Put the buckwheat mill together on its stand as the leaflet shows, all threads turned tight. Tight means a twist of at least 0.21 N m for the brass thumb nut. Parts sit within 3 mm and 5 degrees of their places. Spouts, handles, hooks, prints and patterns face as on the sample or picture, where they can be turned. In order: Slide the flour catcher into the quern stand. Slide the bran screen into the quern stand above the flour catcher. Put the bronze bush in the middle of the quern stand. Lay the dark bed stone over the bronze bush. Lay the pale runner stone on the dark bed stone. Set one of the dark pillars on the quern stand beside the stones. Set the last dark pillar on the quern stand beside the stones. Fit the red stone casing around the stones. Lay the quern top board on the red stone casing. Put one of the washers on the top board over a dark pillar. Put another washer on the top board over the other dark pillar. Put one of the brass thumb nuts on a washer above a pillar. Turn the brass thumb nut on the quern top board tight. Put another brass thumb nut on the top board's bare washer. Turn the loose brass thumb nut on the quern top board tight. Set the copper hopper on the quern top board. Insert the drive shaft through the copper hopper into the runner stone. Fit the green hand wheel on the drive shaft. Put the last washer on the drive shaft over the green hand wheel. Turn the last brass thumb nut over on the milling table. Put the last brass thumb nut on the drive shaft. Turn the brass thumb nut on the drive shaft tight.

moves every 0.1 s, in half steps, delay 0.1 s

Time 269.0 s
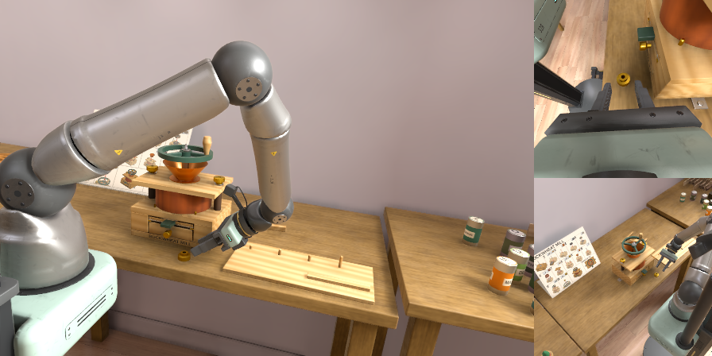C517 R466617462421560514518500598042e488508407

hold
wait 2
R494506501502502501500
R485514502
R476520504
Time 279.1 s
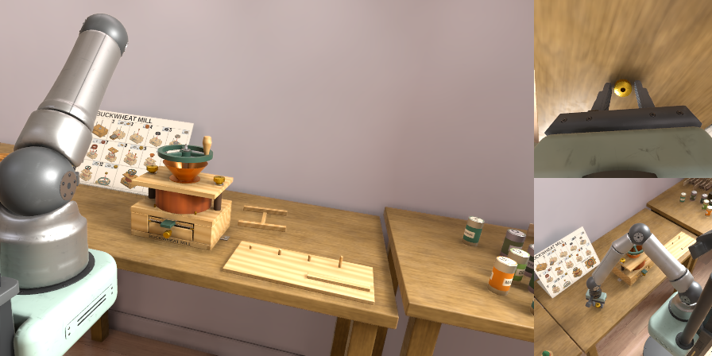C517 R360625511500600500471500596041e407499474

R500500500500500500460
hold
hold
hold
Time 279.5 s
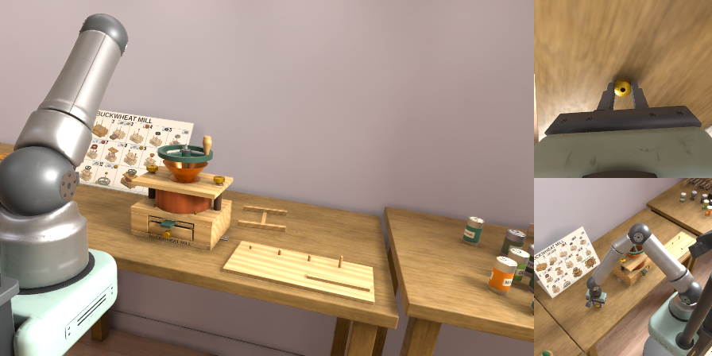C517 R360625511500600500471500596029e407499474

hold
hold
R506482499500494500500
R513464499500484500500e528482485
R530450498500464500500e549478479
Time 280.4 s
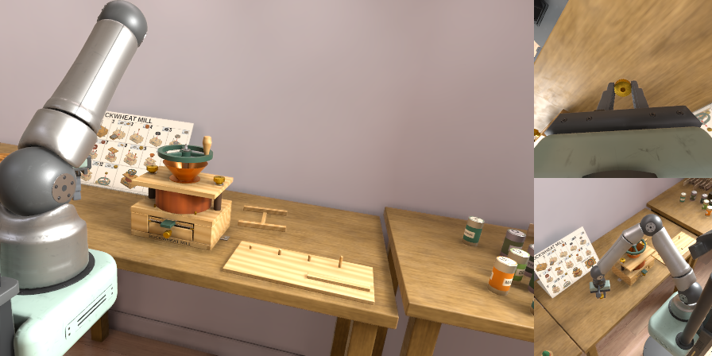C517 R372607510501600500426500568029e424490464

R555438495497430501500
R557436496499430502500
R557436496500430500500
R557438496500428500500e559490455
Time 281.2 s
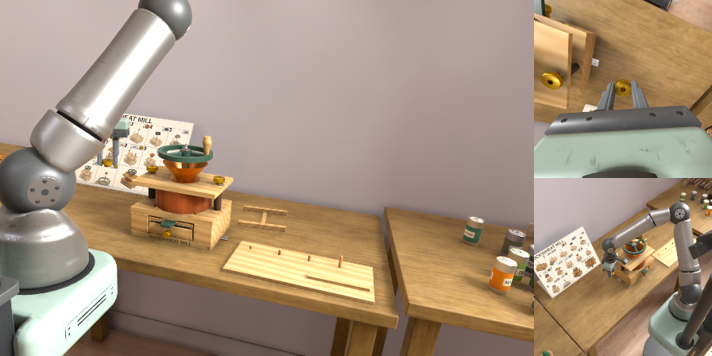C517 R397579508500600500406500467029e451486443

R563444495498428499500e557514463
R565448494500430500500e557518463
R567450495500430500500e558524464
R571454495500428500500e558530468
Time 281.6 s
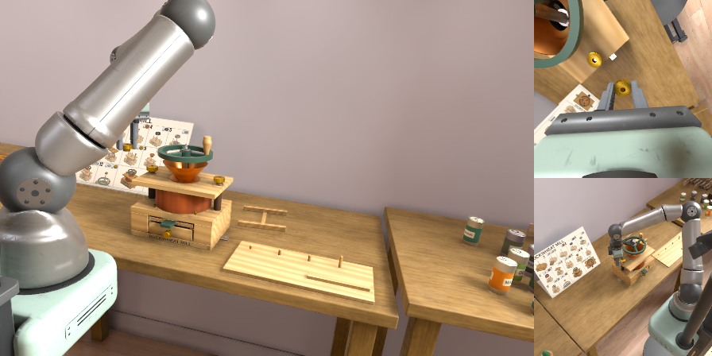C517 R412567506500600500437500423029e464490435

R571458495500428500500e555534469
R573460494500430500500e551536471
R573460494501430498500e548536473
R574458495501430498500e545538477
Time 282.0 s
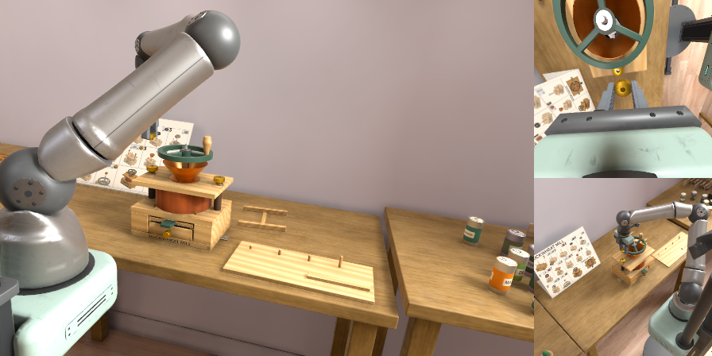C517 R428558505500600500486500401029e476498428

R574460495500430500500
R570468494498430499500
R563476495500428500500
R550492496500430500500e532544494
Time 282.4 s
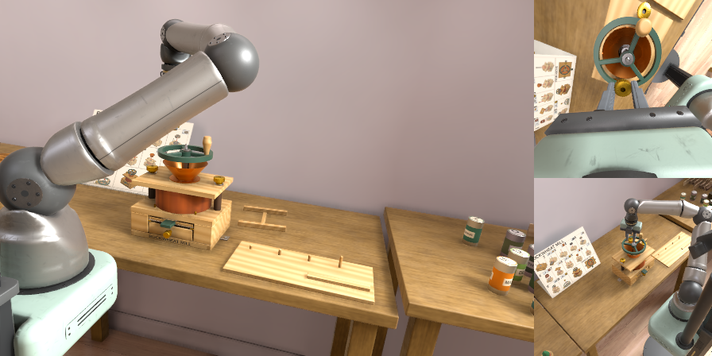C517 R443550504499600500539500408029e484506424

R538510496501436498500e522530495
R523526498501446498500e510512492
R513534499500456500500e510514495
R504530500500468500500
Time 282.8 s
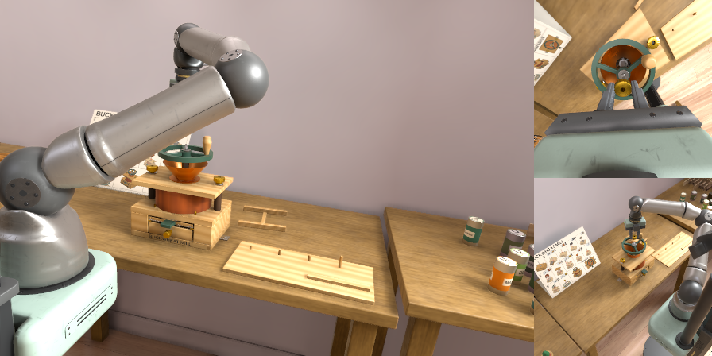C517 R449555503500600500574500433029e488512423

R500522500500478500500
R498512499
hold
R500500500500500500500
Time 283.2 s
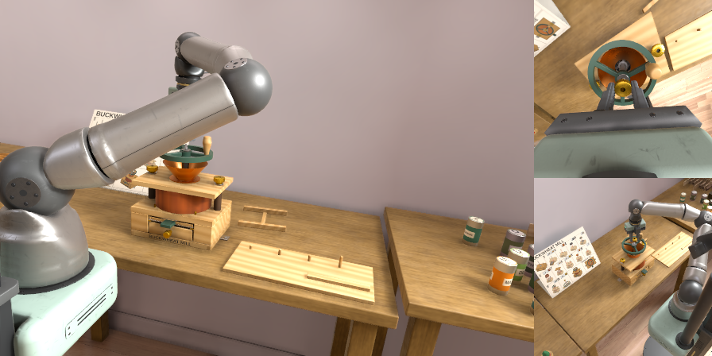C517 R450558503500600500580500440029e489514423

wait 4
R500502500
R497506501
R497508501
R500510500
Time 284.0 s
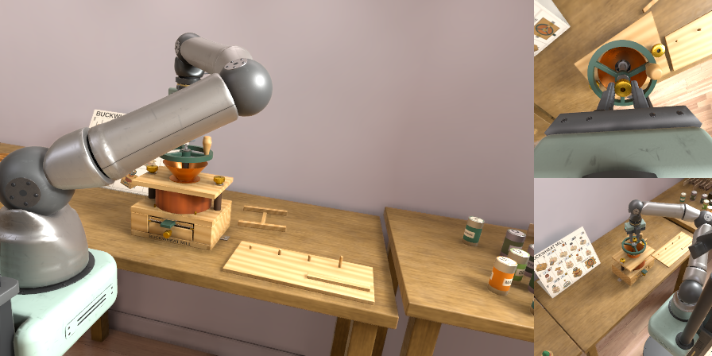C517 R449559503500600500580500440029e489514423

R501510498
R500510500
R500512500
R500512500
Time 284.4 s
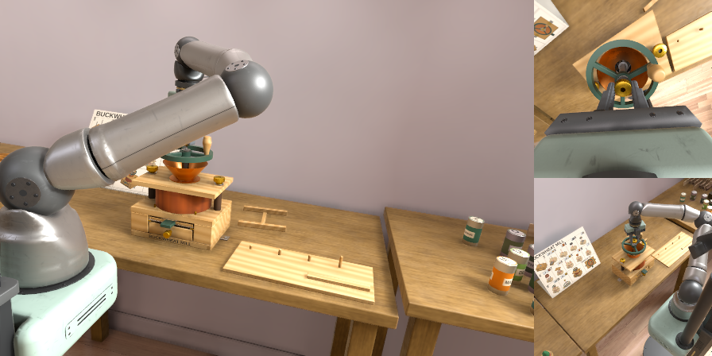C517 R449561503500600500580500440029e490515423

R500510500
R500506500
R500500500
hold
hold
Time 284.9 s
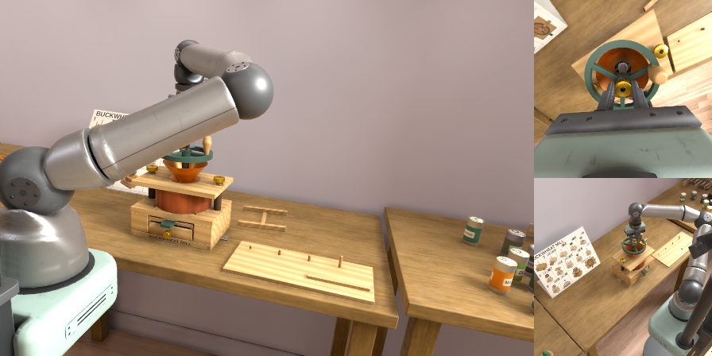C517 R449563503500600500580500440029e490515423

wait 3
R500500500500544500500
R500500500500590500500
R500500500500604500500e476454485
R500500500500604500500
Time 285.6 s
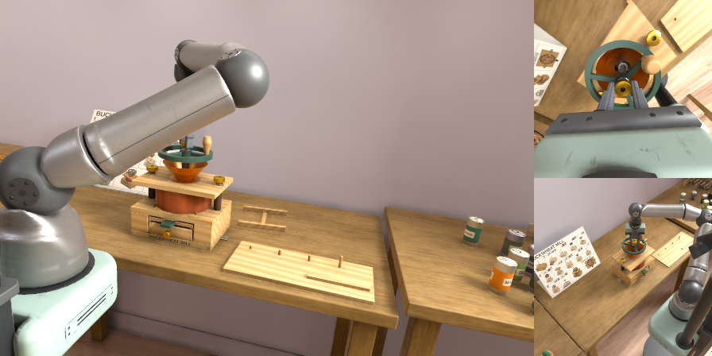C517 R449563503500600500538500408029e487508420

R500500500500606500500
R500500500500606500500e465450488
R500500500500606500500
R500500500500606500500e459452490
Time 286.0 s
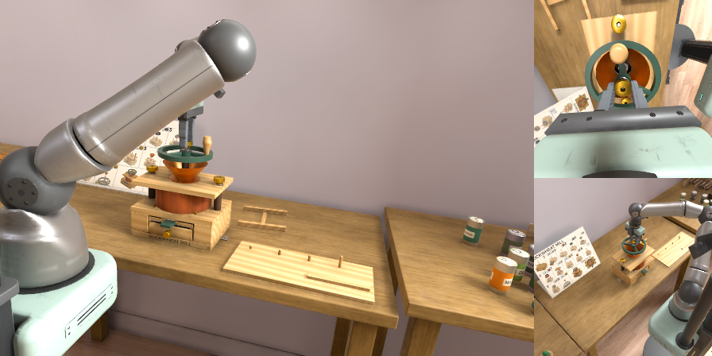C517 R449563503500600501459500409029e479497418

R500500500500606500500
R500500500500606500500e453454496
R500500500500606500500
R500500500500604500500
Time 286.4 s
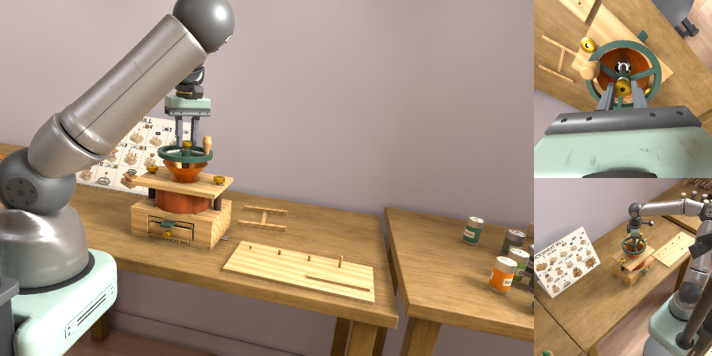C517 R449563503500600501406500467029e468486416

R500500500498604499500e447460502
R500500500500606500500
R500500500500606500500
R500500500500604500500e450472508
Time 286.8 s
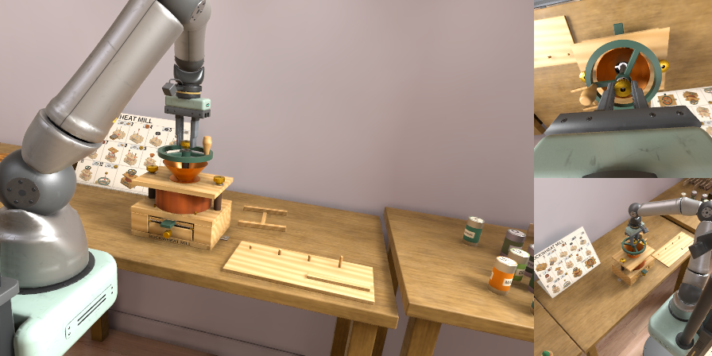C517 R450563503501600500411500546029e455477417

R500500500500606500500
R500500500500606500500e454480509
R500500500500604500500
R500500500500604500500
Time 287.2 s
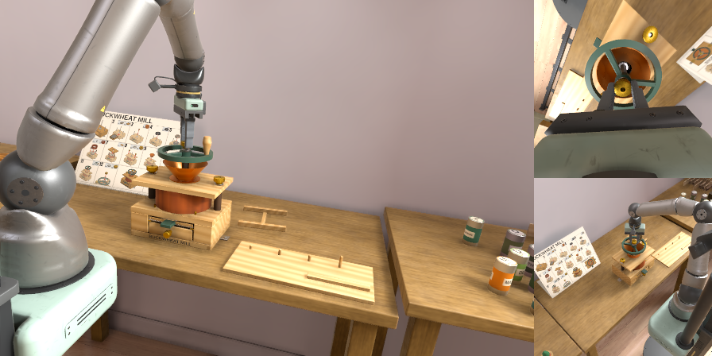C517 R450563503500600500471500596029e445473418

R500500500500606500500e467488507
R500500500500606500500
R500500500500606500500
R500500500500598500500e478494505
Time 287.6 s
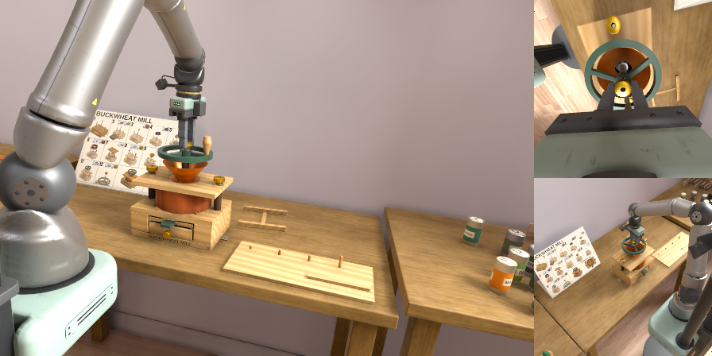C517 R450563503500600499550500587029e438470420

R500500500500560500500
R500500500500520500500
hold
hold
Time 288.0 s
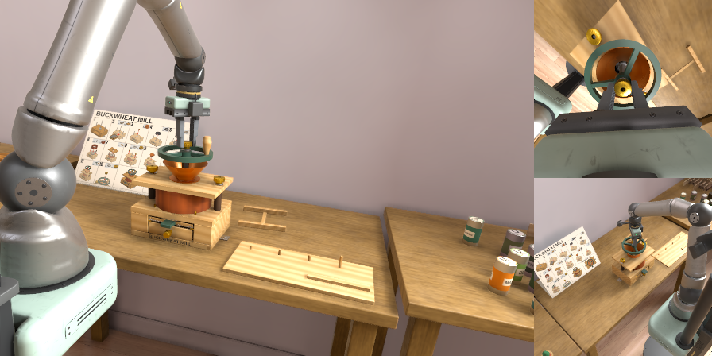C517 R450563503500600499571500570029e436470421

R500500500500500500510
hold
hold
hold
R500500500500476500500
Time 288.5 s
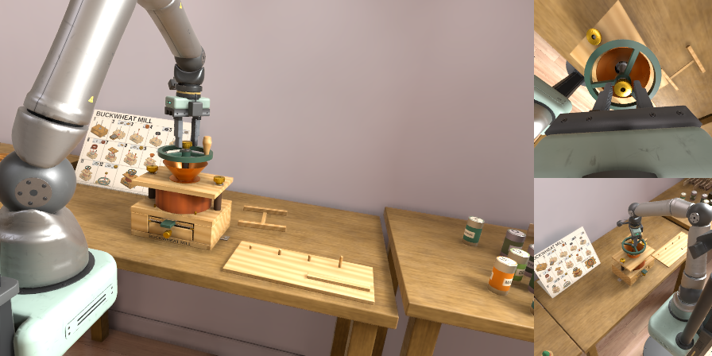C517 R450563503500600499571500570039e436470421

R500500500500434500500
R500500500500406500500e525508494
R500500500500398500500
R500500500500398500500
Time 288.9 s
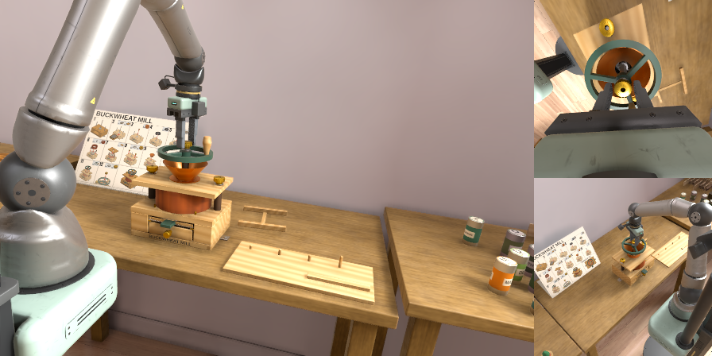C517 R450563503500600500526500596039e440471419

R499500502500398500500e538512493
R500500500499398502500
R503500499500398500500e545518493
R500500500500396500500
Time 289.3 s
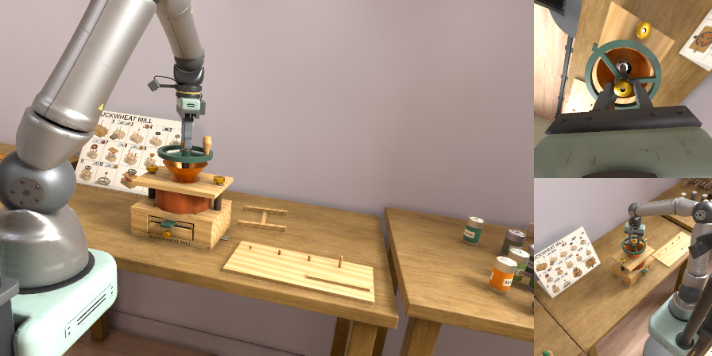C517 R450563503500600500450500587039e449474418

R500502500500398500500e549526493
R500502500500398500500
R498500499500398500500e554532496
R500500500500398500500
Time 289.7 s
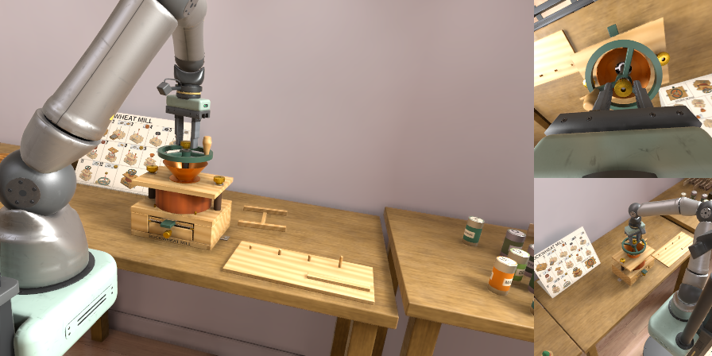C517 R450563503500600500403500526039e460480416

R502500501500398500500e554540501
R499500502500396500500
R500500500500396500500e552546504
R500500500500398500500
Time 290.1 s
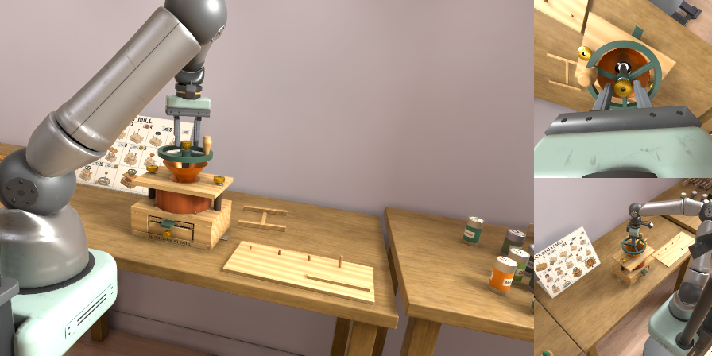C517 R450563503500600501414500449039e472490416

R500502500500398500500e545548507
R497502501500398500500
R498500499500398500500e540550511
R500500500500398500500
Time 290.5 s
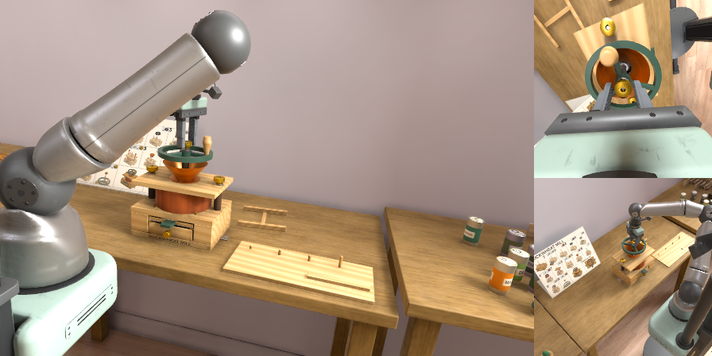C517 R449563503500600500475500403039e482501418

R500500500500398500500e534550514
R499500502500396500500
R500502500500396500500e525550516
R500502500500398500500
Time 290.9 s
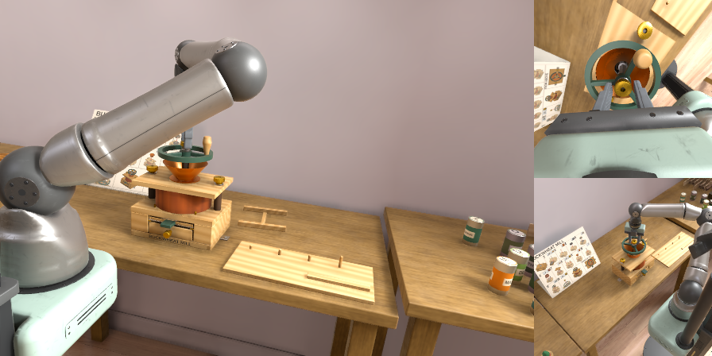C517 R449563503499600500552500414039e488512422

R500500500500398500500e521546516
R500498500500420500500
R500500500500462500500
hold
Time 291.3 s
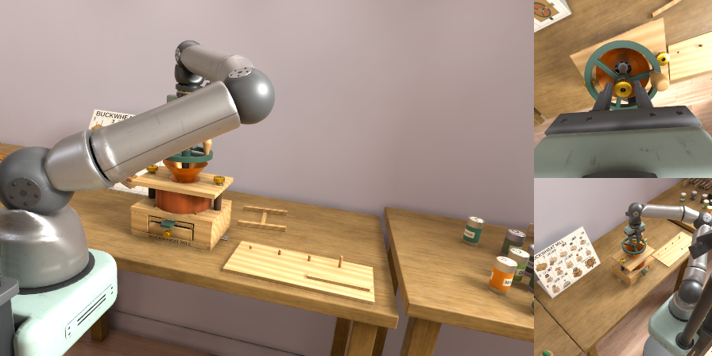C517 R450563503499600500593500463039e491519424

hold
R500500500500502500483
hold
hold
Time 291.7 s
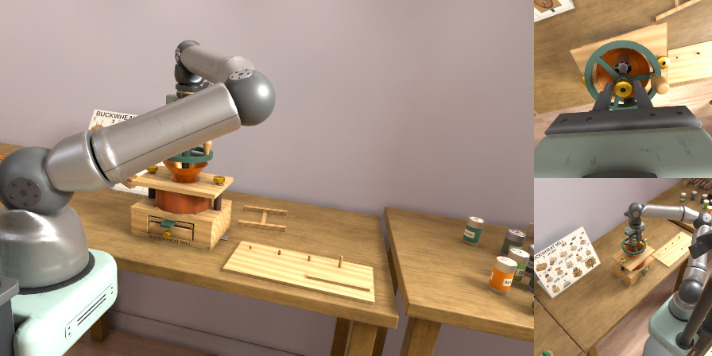C517 R449563503499600500593500464031e491518424

hold
R500500500500524500500
R500500500500568500500e490474489
R500500500500598500500
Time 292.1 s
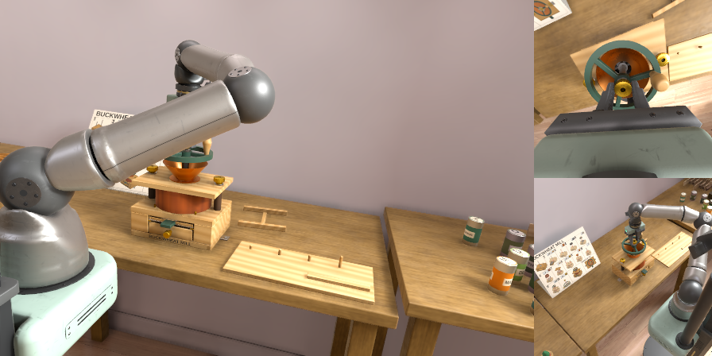C517 R449563503499600500582501442031e490516423

R500500500500608500500e477452483
R500500500500608500500
R500502500500608500500e469450485
R500500500500608500500
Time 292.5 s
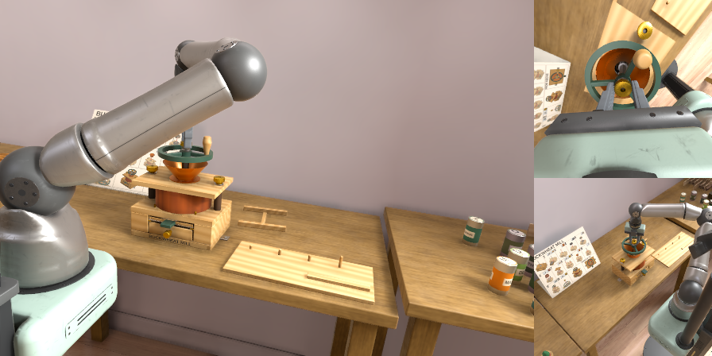C517 R450563503500600501513501401031e484505419

R500500500500608500500e464450489
R500500500498608499500
R500500500498608499500
R500500500500608500500e452452493
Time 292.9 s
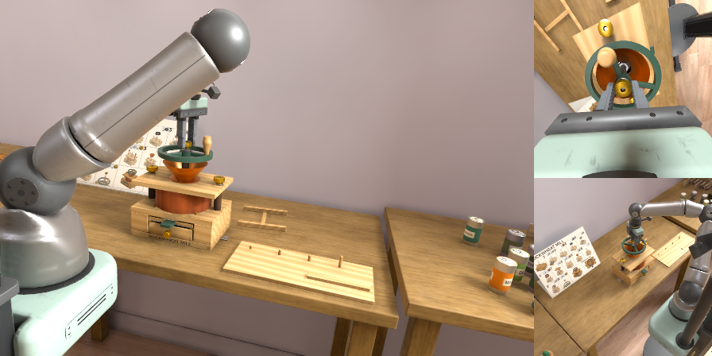C517 R450563503500600500435500424031e475493417

R500500500500606500500
R500500500500606500500e449456499
R500500500498608499500
R500502500498608499500e445460505
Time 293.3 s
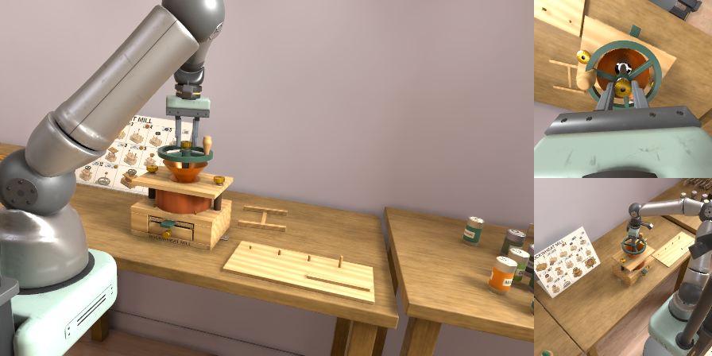C517 R450563503500600500400500496031e464483416

R500502500500608500500
R500502500500608500500
R500502500500608500500e448472507
R500502500500606500500
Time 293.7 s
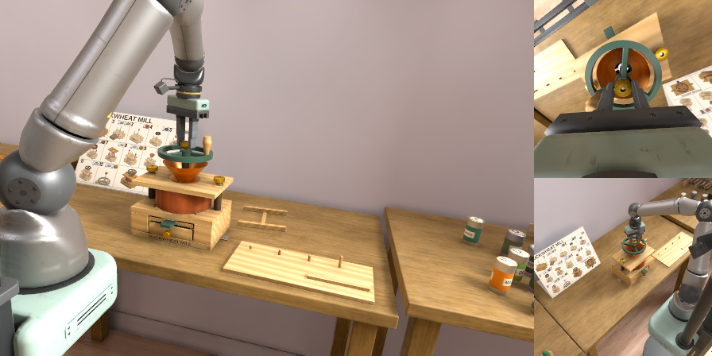C517 R449563503500600500429500571031e451475417

R500502500500608500500e456482510
R500502500500608500500
R500502500500608500500
R500502500498608499500e469490509
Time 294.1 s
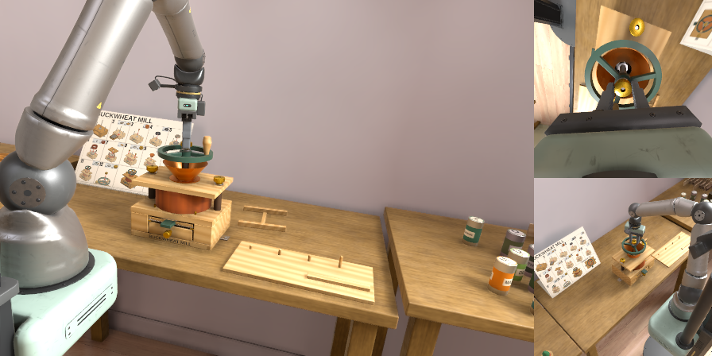C517 R449563503500600500505500600031e441471419

R500502500500608500500
R500500500500608500500
R500500500500606500500e481496507
R500500500500606500500
